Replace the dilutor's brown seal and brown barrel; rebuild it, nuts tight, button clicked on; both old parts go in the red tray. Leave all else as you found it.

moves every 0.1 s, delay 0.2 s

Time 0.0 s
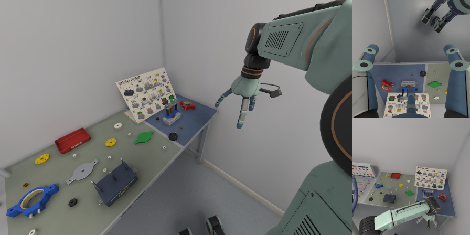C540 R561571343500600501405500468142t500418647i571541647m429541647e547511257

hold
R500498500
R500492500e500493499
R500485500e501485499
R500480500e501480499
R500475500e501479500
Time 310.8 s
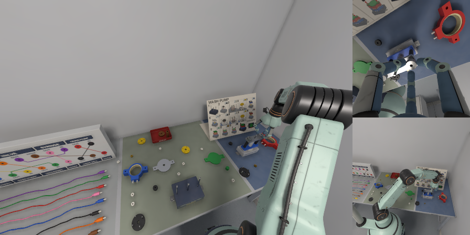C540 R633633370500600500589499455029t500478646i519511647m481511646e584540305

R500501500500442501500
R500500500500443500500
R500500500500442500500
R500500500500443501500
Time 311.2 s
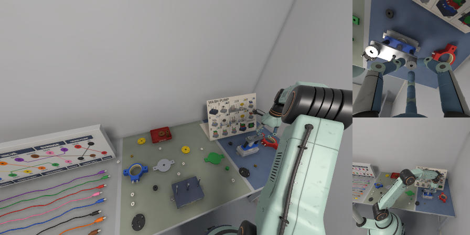C540 R633633370500600500596500529030t500477647i520511647m480511646e584540305

R500500500500443501500
R500500500500443501500
R500500500500442500500
R500500500500442500500
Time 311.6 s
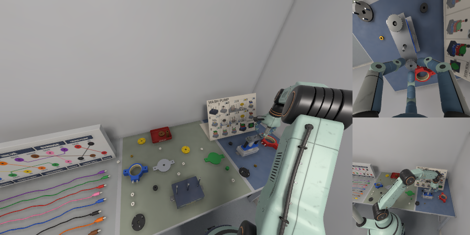C540 R633633370500600500540500592030t500477647i520511647m480511646e584540305

R500501500500443500500
R500502500500443501500
R500503500499443501500
R500503500500447500500
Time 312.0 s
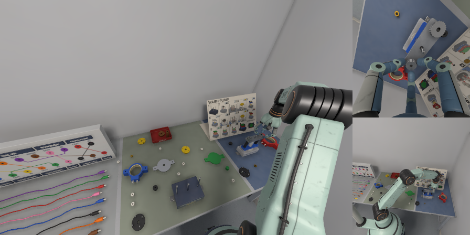C540 R633633370500600500447500585030t500477647i520511647m480511646e585540305

R500503499500466500500
R500501499500487500500
hold
hold
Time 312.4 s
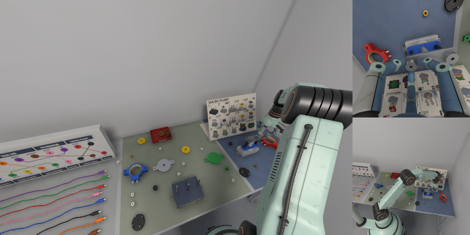C540 R633634370500600500407500538030t500477647i519511646m480511646e585541305

Rt500506500i496498500m504498500
R500500500500502500500
R500500500500504500500t500506500i496498500m504498500
R500500500500508500500t500501499i496497500m500499500
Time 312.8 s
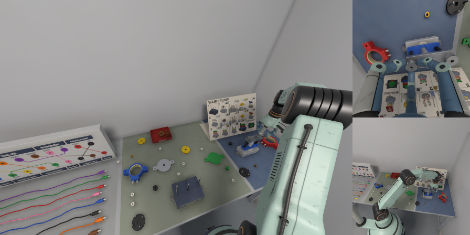C540 R633634370500600499407500538026t500480647i518511646m482511647e585541305

R500500500500524500500t500502499i499499500m501499499
R500500500500541499500t500509496i491495495m510493495
R500500500500549499500t500516493i483492490m518489490
R499500501500551500500t500519490i478490486m522487487
